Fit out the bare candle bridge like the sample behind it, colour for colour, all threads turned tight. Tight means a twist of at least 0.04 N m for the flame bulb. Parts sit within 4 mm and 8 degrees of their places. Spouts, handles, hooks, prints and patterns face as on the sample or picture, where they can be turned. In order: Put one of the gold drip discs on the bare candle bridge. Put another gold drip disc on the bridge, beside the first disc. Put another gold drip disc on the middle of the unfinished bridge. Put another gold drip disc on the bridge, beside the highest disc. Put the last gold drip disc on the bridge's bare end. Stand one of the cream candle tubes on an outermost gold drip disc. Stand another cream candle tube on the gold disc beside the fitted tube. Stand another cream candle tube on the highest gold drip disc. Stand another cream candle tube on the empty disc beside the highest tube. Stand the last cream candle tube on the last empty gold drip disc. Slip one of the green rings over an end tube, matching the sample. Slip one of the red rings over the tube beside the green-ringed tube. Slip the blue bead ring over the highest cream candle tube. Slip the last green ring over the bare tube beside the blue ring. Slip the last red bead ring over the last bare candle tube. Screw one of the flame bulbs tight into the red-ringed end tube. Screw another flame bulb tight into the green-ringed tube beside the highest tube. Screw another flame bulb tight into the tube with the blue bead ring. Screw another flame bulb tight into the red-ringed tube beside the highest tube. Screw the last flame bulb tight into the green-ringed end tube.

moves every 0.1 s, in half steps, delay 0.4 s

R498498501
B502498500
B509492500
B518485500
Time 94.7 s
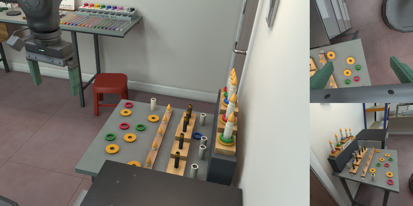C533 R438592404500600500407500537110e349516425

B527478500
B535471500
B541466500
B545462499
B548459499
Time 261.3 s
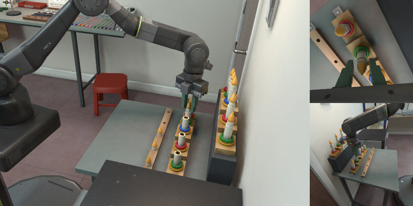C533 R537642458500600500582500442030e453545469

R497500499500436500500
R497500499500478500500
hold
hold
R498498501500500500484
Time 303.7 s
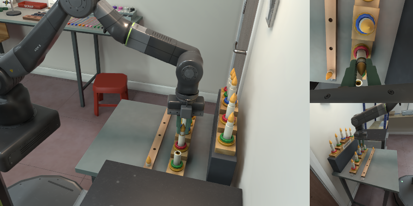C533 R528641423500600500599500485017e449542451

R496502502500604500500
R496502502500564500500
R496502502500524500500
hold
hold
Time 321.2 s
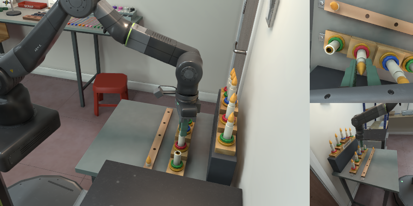C533 R529642423501600500500500600017e449542451

R497500504502612499500
R497500504500610500500
R497500504500610500500
R497500504502612499500
R497500504502612499500
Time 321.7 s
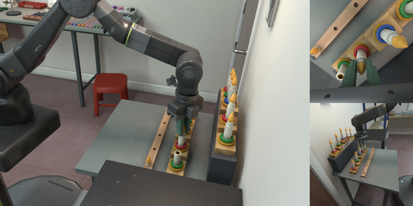C533 R528642423501600500591500540017e449542451

R497500504502612499500
R497500504502612499500
R499500503502612499500
R499500503500610500500
R496500502500576500505
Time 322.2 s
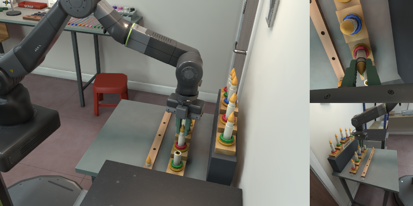C533 R528642423500600500581500442017e449542451

R496500502500532500500
hold
hold
R497500504500500500507
hold
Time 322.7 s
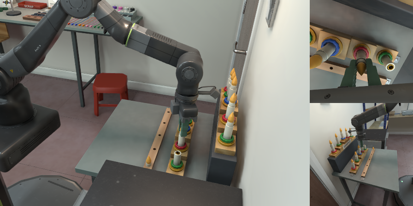C533 R528642423500600500512500401017e449542451

hold
R498498501500500500500
hold
hold
hold
R498498501500500500513
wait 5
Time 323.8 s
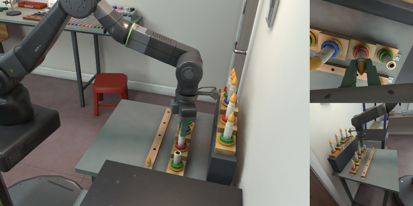C533 R528642423500600500510500400019e449542451

R498478501500466500500
R496460500500428500500
R480462492500412500500
R465478481500408500500
R453488476500404500500
R449496473500404500500
R449498473500404500500
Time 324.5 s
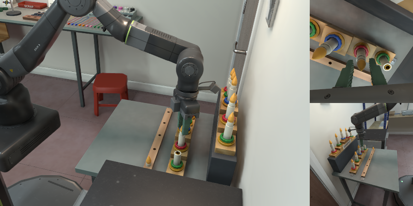C533 R528637423500600500535500406030e448540451

R451500472500404500500
R450506475500404500500
R450512475498404501500
R455520475498404501500
R461528479500404500500
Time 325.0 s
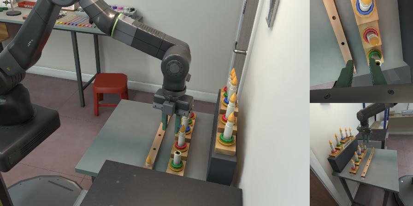C533 R515635416500600500597500478030e439532448

R468538484500404500500
R475546490500404500500
R486548493500410500500
R492542497498424501500
R496524500498454501500
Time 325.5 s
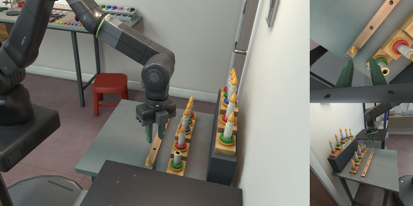C533 R505639410500600500583500556030e435530445

R498506501
hold
hold
R499530503
R499560503
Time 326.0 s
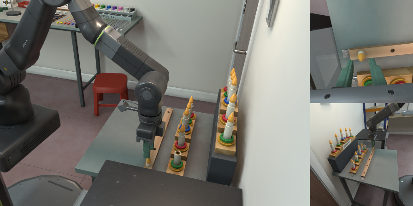C533 R501650408500600500525500597030e438533443

R501562502
R498540501
R496520502
hold
hold
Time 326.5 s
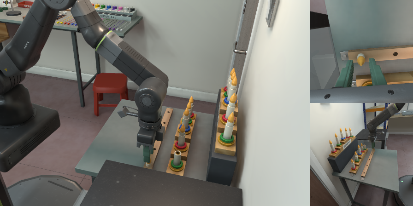C533 R501657408500600500524500597030e441536442

hold
R500498500500500500485
hold
hold
hold
hold
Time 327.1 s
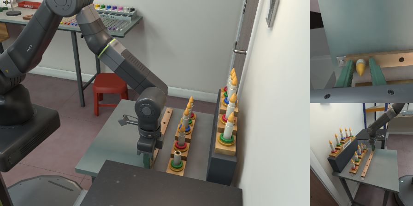C533 R501663408500600500524500597030e444539441

hold
R499490503499480498497
R499474503499444498500
R498462501500418500500
R500456500500408500500
R504456500500404500500
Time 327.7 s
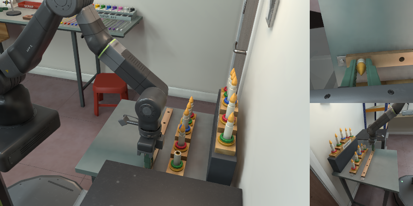C533 R501663408500600500523500597017e444538441

R509458500500402500500
R518462500500400500500
R524468500498400501500
R530472499498402501500
R535478499500402500500
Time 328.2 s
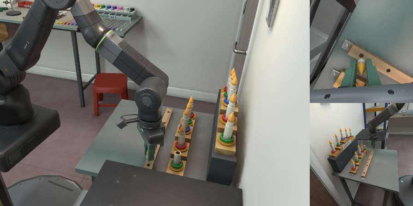C533 R502653408500600500454500589017e440534442

R539482497500402500500
R539484499499402498500
R539488499499402498500
R539490499500402500500
R539492497500404500500
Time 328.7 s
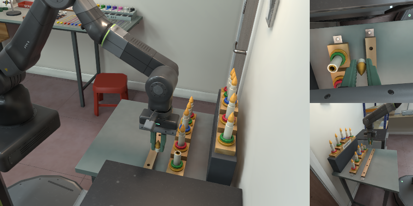C533 R510645407500600500400500506017e442536443

R537496498500408500500
R526498499500432500500
R512500501499468498500
hold
hold
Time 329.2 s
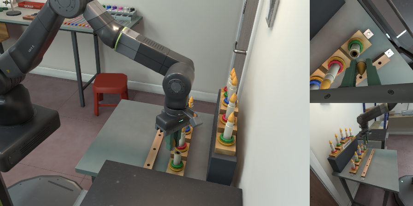C533 R520642406500600500428500430017e446540443

hold
R497504499
R497508499500500500500
R498510501
R499510503
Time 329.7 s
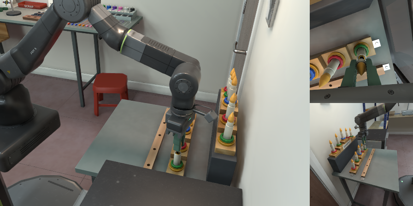C533 R524642406500600500453500412017e448543442

R497510504
R496508502
R498504501
hold
hold
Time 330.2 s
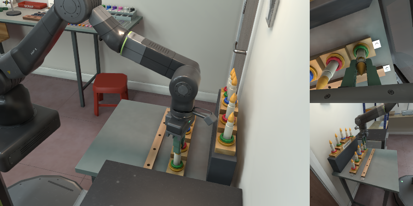C533 R524645406500600500453500412017e449544442

R498502501500546500500
R498502501500592500500
R499502503500608500500
R499502503500610500500
R499502503500612500500
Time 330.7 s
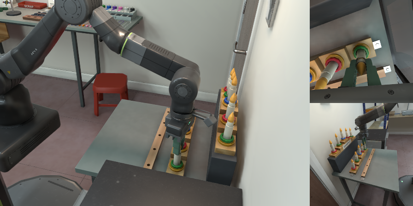C533 R524646406500600500450500414017e449544442

R499502503502612499500
R499502503502612499500
R499502503500612500500
R498502501500610500500
R500502500502610499500
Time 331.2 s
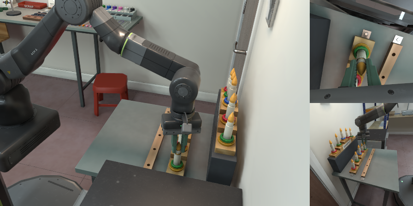C533 R524646406500600500400500497017e449544442

R500502500502612499500
R500502500500612500500
R500502500500610500500
R500502500500610500500
R500502500499612498500
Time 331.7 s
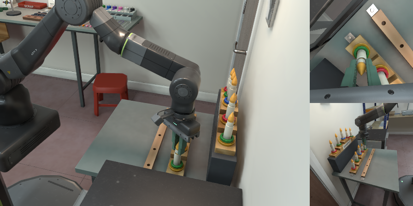C533 R524646406500600500456500590017e450544442

R500502500499612498500
R498502501502610499500
R498502501502610499500
R498502501500612500500
R498502501500612500500
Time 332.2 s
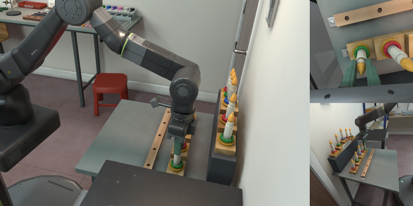C533 R524646406500600500546500589017e450545442

R498502501500612500500
R498502501499612498500
R498502501499610498500
R498502501500610500500
R498502501500612500500
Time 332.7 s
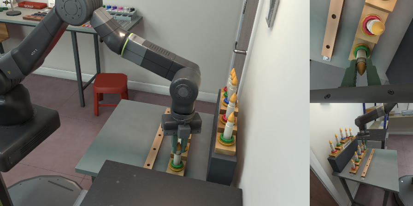C533 R524646406500600500600500505017e450545442

R498502501500612500500
R498502501500610500500
R498502501499604498500
R498502501499566498500
R498502501500524500500
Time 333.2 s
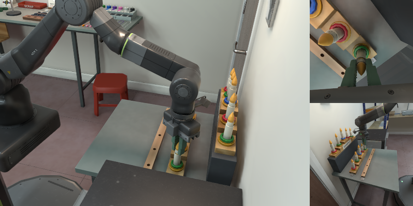C533 R524646406500600500555500416017e450545442

hold
hold
R498498501
hold
hold
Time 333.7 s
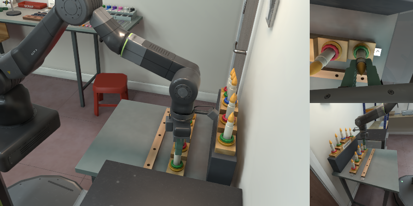C533 R524646406500600500498500400017e450544442

hold
R498498501500500500510
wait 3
R498498501500498500500
R498500501500462500500
R498502501500418500500
R498500501500396500500
R499498503500390500500
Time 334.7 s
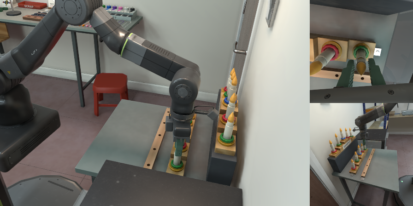C533 R524646406500600500498500400027e449544442

R499498503499390498500
R498498501499390498500
R498498501500390500500
R498500501500390500500
R498500501500390500500
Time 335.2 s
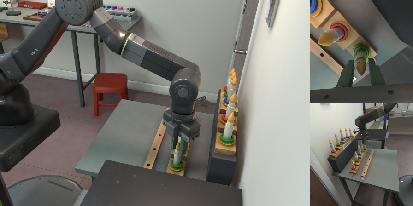C533 R524646406500600500579500438027e449544442

R498498501500388500500
R498498501498388501500
R498498501498390501500
R499498503500390500500
R499498503500390500500
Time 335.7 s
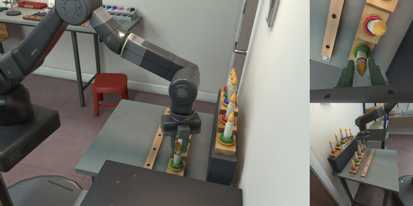C533 R524646406500600500596500527027e449544442

R498498501500390500500
R498498501500390500500
R498498501500390500500
R498500501500390500500
R498500501499390498500
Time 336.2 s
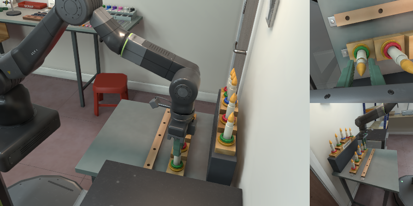C533 R524646406500600500525500597027e450544442

R500498500499392498500
R499496503500426500500
hold
R498500501
hold
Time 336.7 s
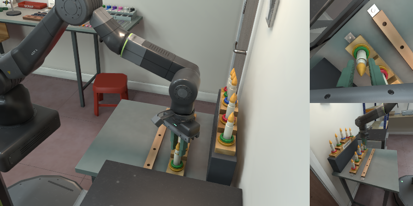C533 R524646406500600500429500570027e449544442

R498498501500500500486
hold
hold
hold
R498498501499502498500
R498498501499538498494
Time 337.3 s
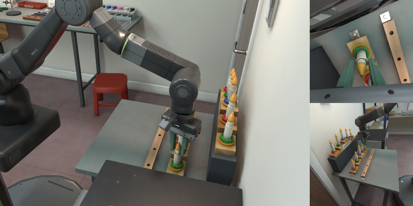C533 R524646406500600501415500553025e450544442

R498498501500582500500
R498498501500604500500
R498498501500610500500
R498498501500610500500
R498498501500610500500
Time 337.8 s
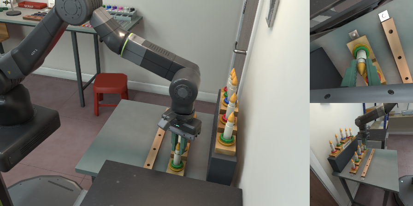C533 R524646406500600501422500562017e449544442

R498498501500610500500
R498498501500610500500
R498498501500610500500
R498498501500610500500
R498498501500610500500
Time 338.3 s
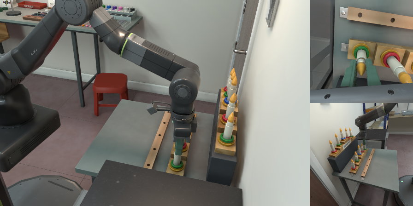C533 R524646406500600500512500599017e449544442

R498498501500610500500
R498498501500610500500
R498498501502610499500
R498498501502612499500
R498498501500612500500
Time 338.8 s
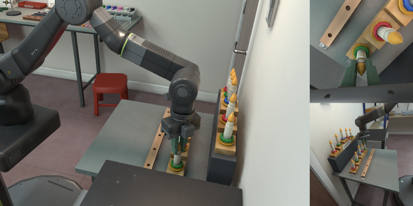C533 R524646406500600500592500540017e449544442

R498498501502610499500
R498498501502610499500
R498498501500610500500
R498498501502608499500
R498498501502572499500
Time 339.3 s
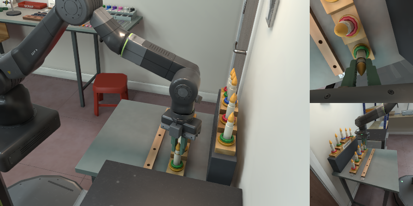C533 R524646406500600499580500440017e450544442

R498498501500528500500
hold
hold
R498498501502500499510
hold
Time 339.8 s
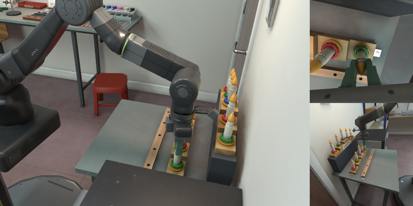C533 R524646406500600500499500400017e450545442

hold
hold
hold
hold
R499500503499498498500
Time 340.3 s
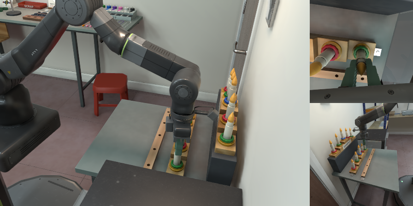C533 R524646406500600500498500400017e450545442

R499500503499462498500
R499498503500418500500
R498498501500396500500
R498498501500390500500
R498498501500390500500
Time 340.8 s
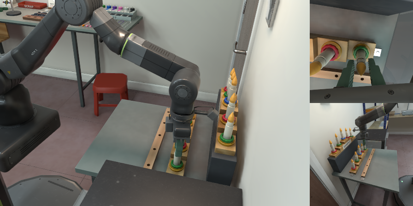C533 R524646406500600500502500400027e450544442

R498498501500390500500
R498500501500390500500
R498498501499390498500
R498498501499390498500
R498498501498390501500
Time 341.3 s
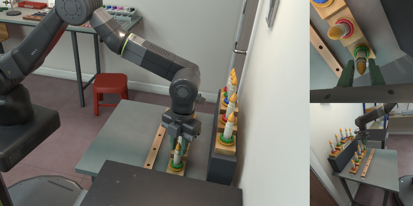C533 R524646406500600500585500447027e450544442

R498500501498390501500
R499500503500388500500
R498498501500388500500
R498498501500390500500
R498498501500390500500
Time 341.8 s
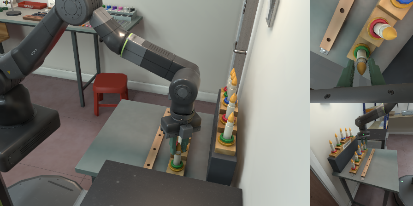C533 R524646406500600500583500555027e450544442

R498498501500390500500
R498498501500390500500
R499498503499390498500
R499498503499390498500
R498498501498392501500
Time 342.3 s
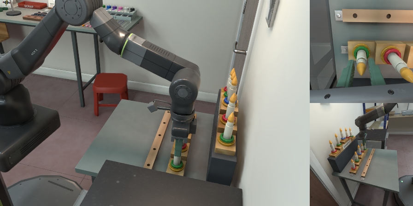C533 R524646406500600500504500600027e450544442

R498500501498428501500
R498500501500472500500
R498498501
hold
R498498501500500500486
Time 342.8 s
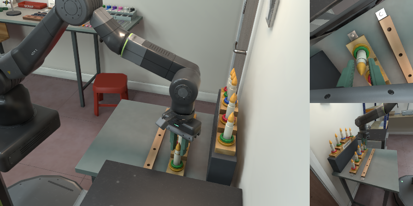C533 R524646406500600500418500557027e450544442

hold
hold
hold
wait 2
R499500503499504498500
R499500503499538498494
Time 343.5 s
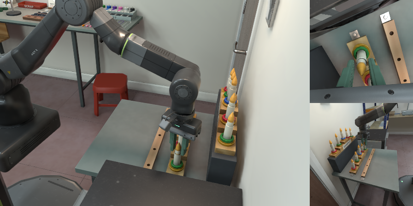C533 R524646406500600500415500552027e450545442

R499500503500582500500
R499500503500604500500
R498500501500608500500
R498500501500610500500
R498500501500610500500
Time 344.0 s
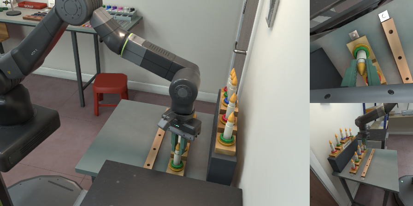C533 R524646406500600500422500562017e450544442

R498500501500610500500
R498500501500610500500
R498500501500610500500
R498500501500612500500
R498500501500612500500
